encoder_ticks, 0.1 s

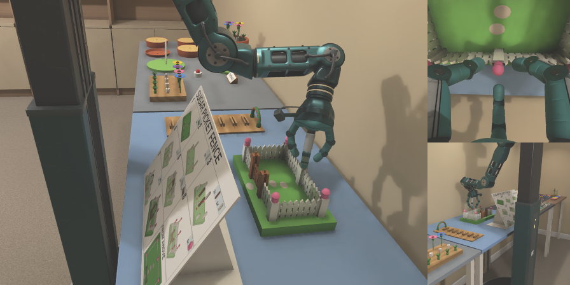R joints 10 22 73 -40 -107 -77, 460 -141 110, -1 -3 -100, 51 86 -2, 44, tips 0 -31 153, 26 15 152, -26 15 152. Torso joints 822. Base. Camera 76 -784 559, 18 84 -51, 98 -18 5
2163,2297,2875,1588,834,1172,44,0,-31,153,26,15,152,-26,15,152,822,0,0,2048

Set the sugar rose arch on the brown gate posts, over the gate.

2137,2287,2930,1575,801,1141,46,0,-31,153,27,16,152,-27,16,152,822,0,0,2048
